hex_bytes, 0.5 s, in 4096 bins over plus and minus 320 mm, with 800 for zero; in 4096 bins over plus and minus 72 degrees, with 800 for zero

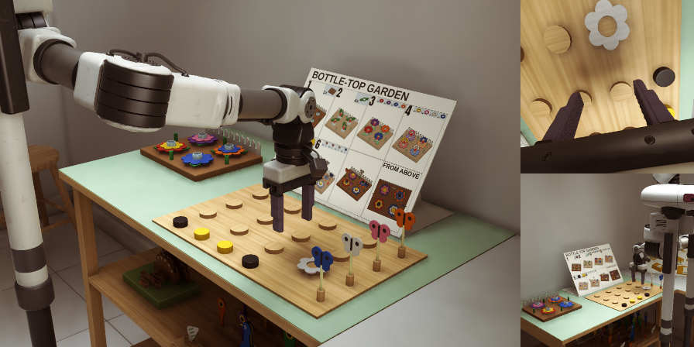R 62 523 1090, 1 100 -1, -75 0 -67, 65. Base. Camera 601, 0 37 93, 100 0 0

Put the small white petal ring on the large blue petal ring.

9968658A5800800800680800800800
